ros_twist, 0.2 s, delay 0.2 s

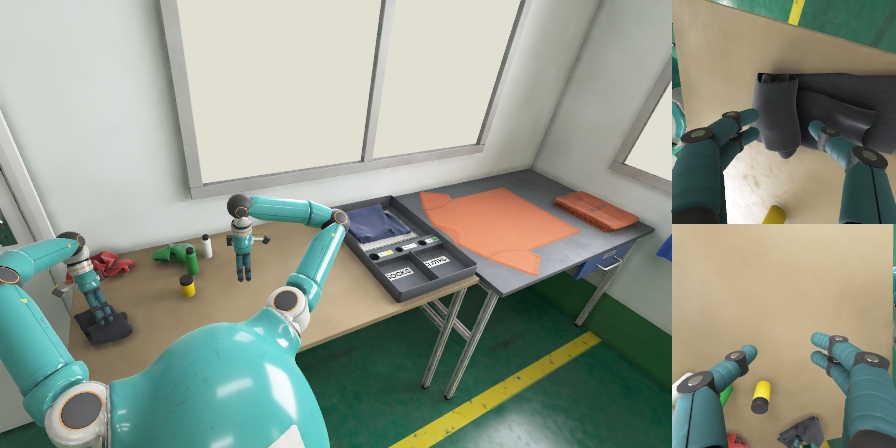R 370 -241 952, -1 0 -100, -89 46 1, 59, tips 0 -39 145, 12 37 147, -12 38 147. L 522 154 848, -46 -4 -89, 88 9 -46, 55, tips 0 37 146, 12 -35 147, -12 -35 147. Base. Camera -448 132 1727, 62 -56 -55, -63 -77 8

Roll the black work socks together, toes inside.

right_twist: {linear: {x: 0.000, y: 0.000, z: 0.000}, angular: {x: 0.00, y: 0.00, z: 0.00}}
right_gripper: {position: 0.060}
right_thumb: {thumb_x: 0.000, thumb_y: 0.000, thumb_z: 0.000}
right_index: {index_x: 0.000, index_y: 0.000, index_z: 0.000}
right_middle: {middle_x: 0.000, middle_y: 0.000, middle_z: 0.000}
left_twist: {linear: {x: -0.001, y: -0.002, z: 0.024}, angular: {x: 0.06, y: -0.38, z: 0.00}}
left_gripper: {position: 0.063}
left_thumb: {thumb_x: 0.000, thumb_y: 0.006, thumb_z: 0.000}
left_index: {index_x: 0.000, index_y: -0.010, index_z: 0.000}
left_middle: {middle_x: 0.000, middle_y: -0.010, middle_z: 0.000}
cmd_vel: {linear: {x: 0.000, y: 0.000}, angular: {z: 0.00}}
